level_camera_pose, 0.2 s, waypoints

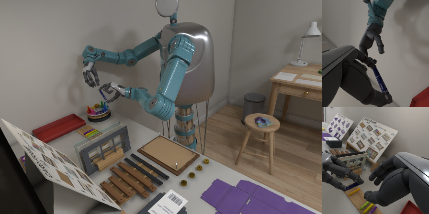R -404 402 1122, 36 89 -30, -29 -20 -94, 24, tips 15 28 124, 24 67 125, 6 67 125. L -354 459 1081, -87 49 3, 47 84 -28, 44, tips 16 -7 125, 15 -87 125, 7 -45 63. Base. Camera 1496, -3 46 89, 100 8 0
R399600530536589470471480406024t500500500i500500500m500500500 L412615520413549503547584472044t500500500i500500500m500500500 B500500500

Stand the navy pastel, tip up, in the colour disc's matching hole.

R402601526543586471481477405024m500501500 L411615520413548504546584472029t500488500i500512500 B500501500
